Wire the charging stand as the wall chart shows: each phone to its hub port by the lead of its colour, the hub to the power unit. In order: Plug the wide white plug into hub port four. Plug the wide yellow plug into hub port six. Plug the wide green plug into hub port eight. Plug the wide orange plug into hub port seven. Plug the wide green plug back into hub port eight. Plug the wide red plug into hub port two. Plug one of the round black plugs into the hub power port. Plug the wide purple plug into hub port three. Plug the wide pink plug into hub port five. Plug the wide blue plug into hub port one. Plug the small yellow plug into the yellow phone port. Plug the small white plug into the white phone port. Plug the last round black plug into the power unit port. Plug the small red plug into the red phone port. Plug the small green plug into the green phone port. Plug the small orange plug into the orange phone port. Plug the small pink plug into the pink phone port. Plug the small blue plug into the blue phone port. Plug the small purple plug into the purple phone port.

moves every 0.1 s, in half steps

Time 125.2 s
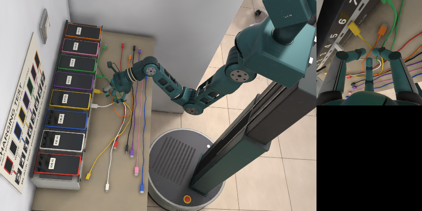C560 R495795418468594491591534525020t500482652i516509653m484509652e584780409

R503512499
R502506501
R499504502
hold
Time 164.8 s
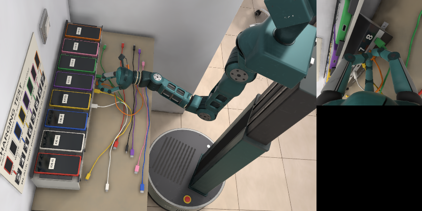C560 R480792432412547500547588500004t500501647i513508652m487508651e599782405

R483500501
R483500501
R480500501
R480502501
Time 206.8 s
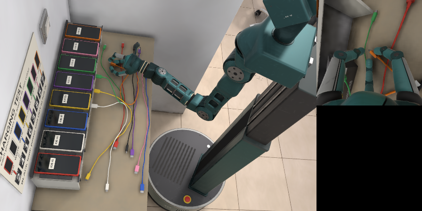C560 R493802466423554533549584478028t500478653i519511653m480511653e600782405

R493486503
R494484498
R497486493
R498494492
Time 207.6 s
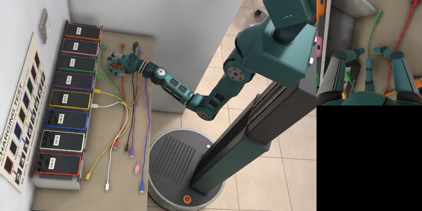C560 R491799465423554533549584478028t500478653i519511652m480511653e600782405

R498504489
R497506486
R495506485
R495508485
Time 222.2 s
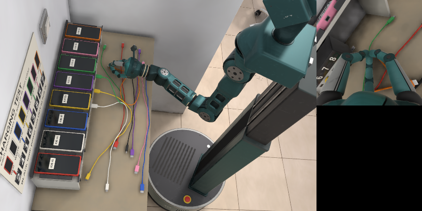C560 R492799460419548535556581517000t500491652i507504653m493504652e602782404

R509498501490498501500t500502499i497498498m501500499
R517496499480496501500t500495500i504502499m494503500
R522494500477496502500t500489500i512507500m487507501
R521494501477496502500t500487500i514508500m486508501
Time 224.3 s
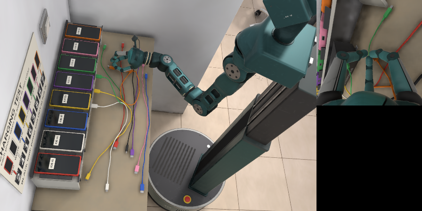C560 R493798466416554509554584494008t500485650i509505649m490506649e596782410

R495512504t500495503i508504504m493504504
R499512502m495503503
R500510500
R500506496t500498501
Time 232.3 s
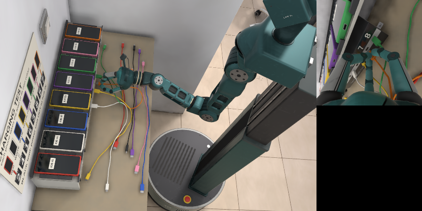C560 R483791432416554506554584499005t500499646i513507652m486508652e602782404

R491500499m518490490
R493500500t500499501i483490491m517490491
R493500500i484491491m516491491
R493500500t500498501i484491492m516491492
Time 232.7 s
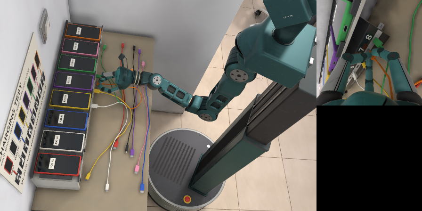C560 R481791432416554506554584499005t500498647i513507652m486508653e600782404

R493500500i485491492m515491492
R493500500t500498501i486492493m514492493
Ri487492493
Rm513492493
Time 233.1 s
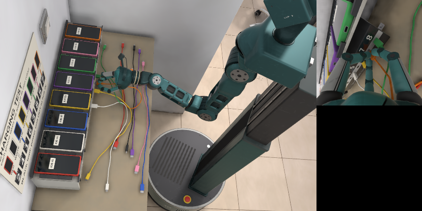C560 R481791432416554506554584499007t500496648i513507653m486508653e600782404

Rt500499501
Ri488493494m513493494
hold
R494502498503500499500t500499500m512493494
R494502498504500500500t500492504i498499500m504498500
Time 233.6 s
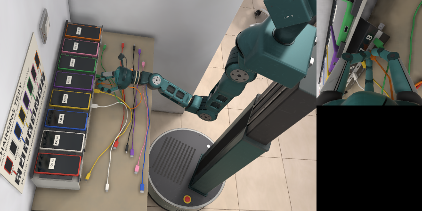C560 R481791432416554507554584500008t500495649i513507653m486508653e600782404

R491502499504502500500i497498500
R491502499504502500500m505497499
R493500500m506496498
R496500500i497498499
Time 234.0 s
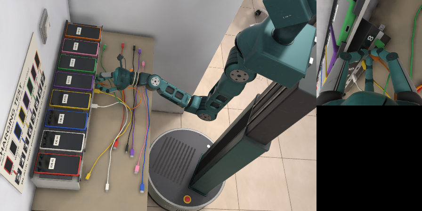C560 R480792432416554509554584502010t500488652i512507654m488507653e599782404

Rm504498498
Ri496498498
hold
Ri496497497
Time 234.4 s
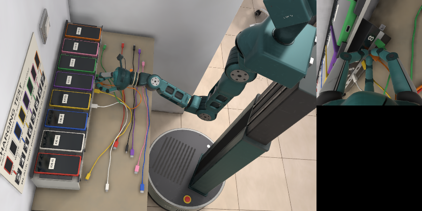C560 R479791432416553509554584502009t500488652i512507654m489506653e599782405

Ri495497497
hold
hold
Rt500496501i496498497m501499499
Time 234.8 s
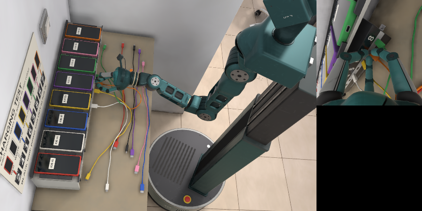C560 R479791432416553509554584502009t500488652i513507653m489506653e599782405

Rt500491501i500500497m497502499
Rt500490501
R500500500t500490501i501500497m496502499
Rt500491501i501501498
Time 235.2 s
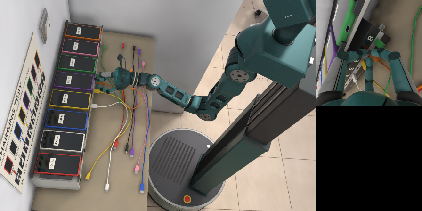C560 R480792432416554509554584502015t500484651i513507651m486508652e599782405

Rt500492502i502501500m498501500
R500500500t500493503i502501502m499501501
R503500499t500493503i503501503
R503500499t500493503
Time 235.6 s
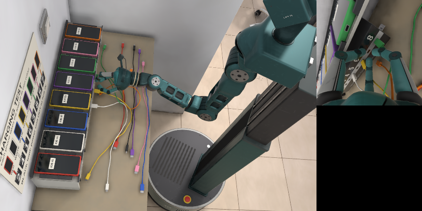C560 R480792432416553509554584502019t500481651i514508651m484509652e600782404

Rt500494503i502501502
R501500498t500495503
Rt500496503
hold
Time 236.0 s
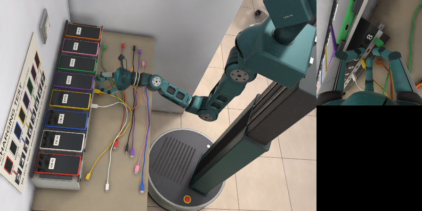C560 R481792432416553509554584502021t500480653i516509653m484509652e601782404

hold
R497500501t500497501
Rt500498501
hold
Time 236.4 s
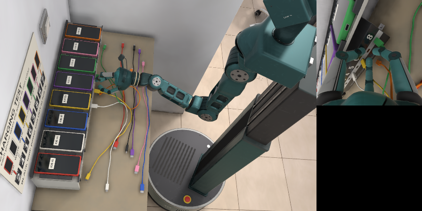C560 R481791432416553509554584502021t500480653i516509653m484509652e601782404

R504492500497496501500i501500499
R515482503490492501500t500499500
R522482507488486500500t500501499i500500499
R525490509494480498500t500503499
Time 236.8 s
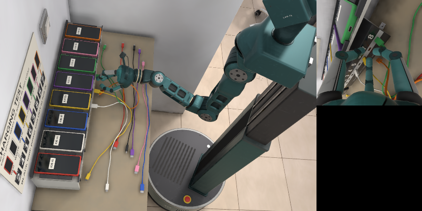C560 R483789432416554501554584500022t500479654i516509652m484509652e601782404

R525494509499476497500t500503499
R524496511499476497500
R522496510499476497500
R522498510499474497500
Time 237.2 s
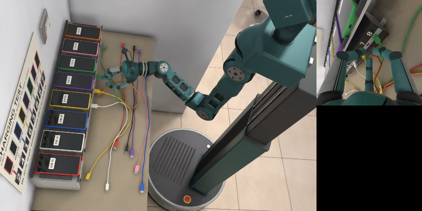C560 R489788434417555486554584509020t500482653i516509652m484509652e599782406

R527504513500472496500
R531512518502466497500
R535518520501462498500
R536518521501462498500
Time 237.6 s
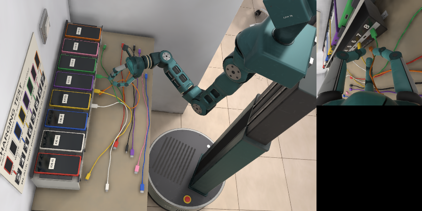C560 R496790436424556467551583523020t500482653i516509652m484509652e594781412

R526514515499472497500
R512506508
hold
hold
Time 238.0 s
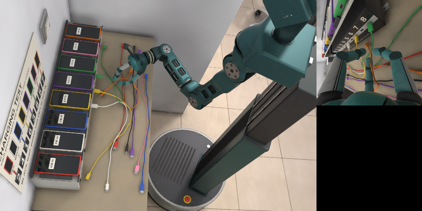C560 R499792438429557458549582529020t500482653i516509652m484509652e591780417

hold
hold
hold
hold
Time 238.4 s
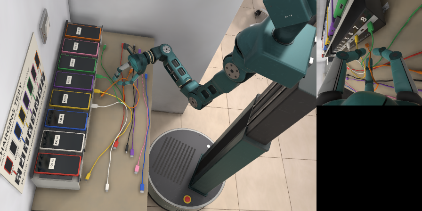C560 R499791438429557458549582529020t500482653i516509652m484509652e591780417

hold
hold
R493498493499498494500
R487496487497498491500t500504498i496497498m505497498
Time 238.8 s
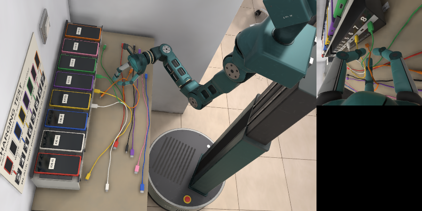C560 R499791438430558458550582529020t500482653i516509652m484509652e591780417

R483494486498498489500t500502500i499499500m502499500
R483496486498498489500t500503499i497498499m503498499
R481498485495496490500t500507497i492495496m508495496
R481500485493496488500t500501500i500500501m501500500
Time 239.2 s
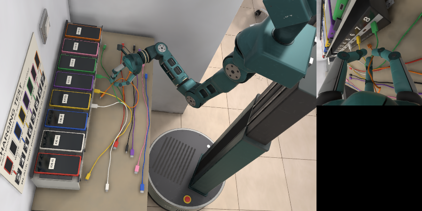C560 R495791435436562455556578528011t500486651i512507651m488507651e587780419

R478500486493498488500t500497502m497501502
R478502486493498488500t500495502m495503503
R483506486495496490500
R486512489497496491500
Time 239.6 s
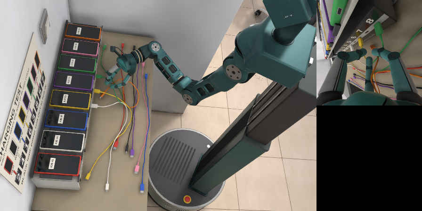C560 R491791431443565450562574525015t500484652i514508652m487508652e583778421

R488512490497498493500
R488512490497498493500
R493508493
R497504498
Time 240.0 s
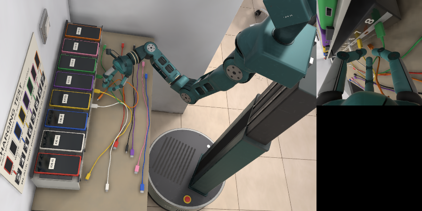C560 R489794429447567448565572525016t500484652i514508652m486508652e581778422

hold
hold
hold
R498504499500496500500
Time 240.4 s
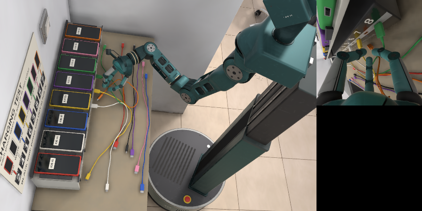C560 R489794429446567448565572525016t500484652i514508652m486508652e581778421

R497508501501494503500
R496510502502494504500
R497512501502494504500
R496512500501494503500
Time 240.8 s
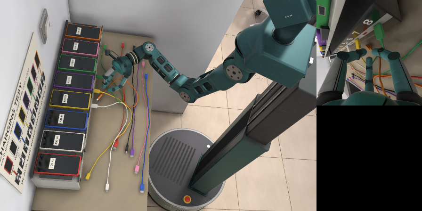C560 R488796430447566447562573529016t500484652i514508652m486508652e580777423

R496512500499494502500
R497512501499496502500
R497510501499496502500
R498508499i501501500
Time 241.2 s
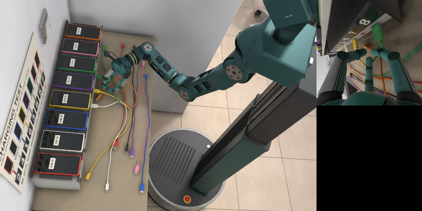C560 R488798430448565445560574531015t500484652i514508652m486508652e578776424

hold
hold
Ri502501501
hold
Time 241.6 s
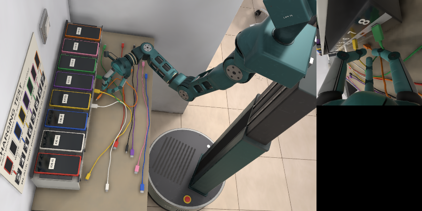C560 R488798430448565444560574531016t500484652i514508652m486508652e578776424

hold
hold
hold
hold
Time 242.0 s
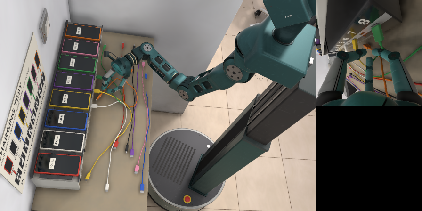C560 R488798430448565444560574531016t500484652i514508652m486508652e578776424

hold
hold
hold
hold
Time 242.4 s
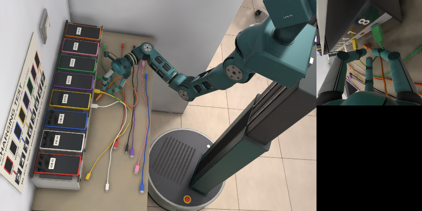C560 R488798430448565444560574531016t500484652i514508652m486508652e578776424

hold
hold
R502494504501498503500
R504490505
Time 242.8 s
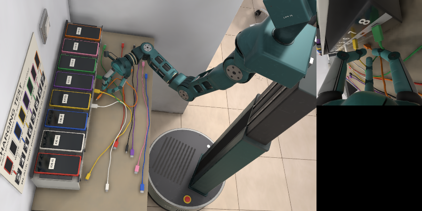C560 R488798430448565444559574531016t500484652i514508652m486508652e578776424

R506486506503498502500
R507486507505498503500
R511486509504498505500
R512488510505496508500
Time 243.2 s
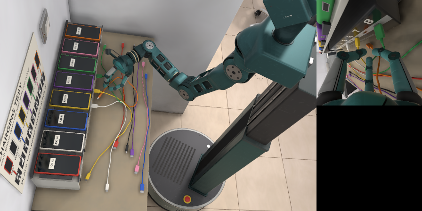C560 R490795431447565445557575534016t500484652i515508653m486508652e579776425

R513488513506496509500
R513490513505498508500
R514492511506498506500i499500500
R517496511506500506500
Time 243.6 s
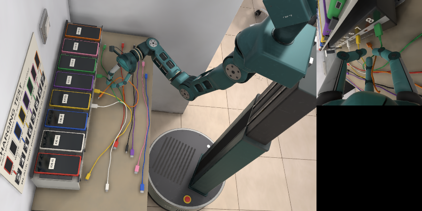C560 R493793434444564447552577538017t500484652i515509653m486508652e581777425

R517498511506500509500
R515500510505500508500
R510500506502500504500
hold
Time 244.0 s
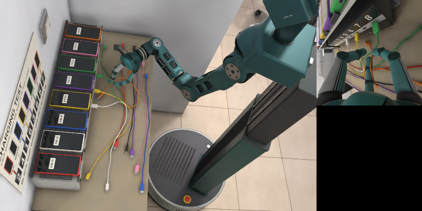C560 R496793436441563449548578541016t500484652i514508653m486508652e583777424

hold
hold
R500502500t500504500i495497500m504498500
R501504503
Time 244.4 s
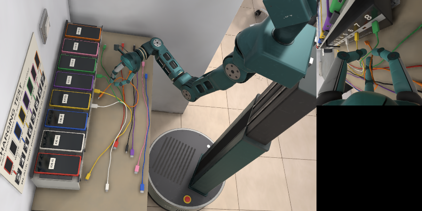C560 R496793436441563449548578541013t500485652i513507653m487507653e583777425

R502506504t500504501i495497500m505497500
R502506504t500504501i495497500m505497500
R502504504t500505500i495497500m505497500
Rt500506499i494497499m505497499
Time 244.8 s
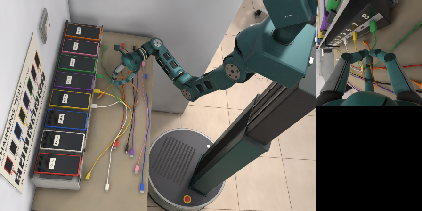C560 R496794437441563449548578541003t500491653i508505654m491505654e583777425

Rt500506500i493496499m506496499
Rt500505500i492496499m507496499
Rt500506500i492496498
Rt500504498i492496496m507496497
